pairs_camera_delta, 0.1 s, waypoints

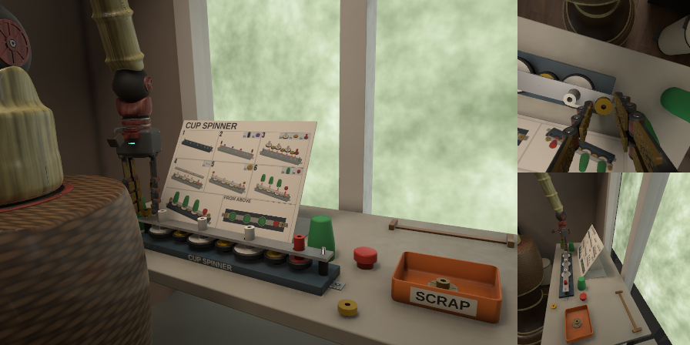R -269 76 885, 4 98 21, -97 -1 24, 36. Camera 338, -4 -98 -21

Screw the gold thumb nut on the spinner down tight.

position x=+0 y=+0 z=+0 rotation rx=-1.8 ry=-41.6 rz=-9.0 grip=+1
